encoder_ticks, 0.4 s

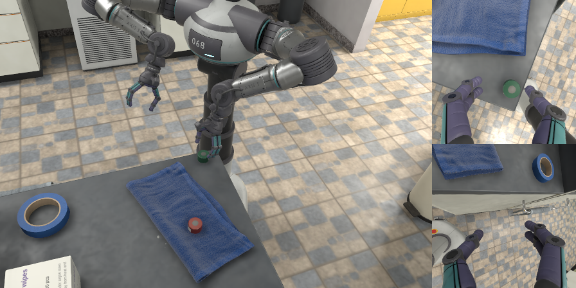R joints 110 26 70 127 -117 -78 142, 336 -57 132, 58 -1 -82, 66 -58 47, 52, tips 0 -32 96, 8 31 97, -8 32 97. L joints 122 43 40 130 -111 -46 160, 315 143 68, 32 -12 -94, -35 -93 0, 54, tips 0 33 96, 8 -32 97, -8 -32 97. Torso joints 390. Camera 912 513 792, -61 -34 -71, -54 84 6
3301,2343,2844,3493,714,1157,3662,52,0,-32,96,8,31,97,-8,32,97,3435,2536,2505,3522,786,1526,3867,54,0,33,96,8,-32,97,-8,-32,97,390

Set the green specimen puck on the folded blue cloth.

3302,2343,2844,3494,715,1157,3661,52,0,-32,96,8,32,97,-8,32,97,3426,2524,2518,3581,734,1495,3956,54,0,33,96,8,-33,97,-8,-33,97,390
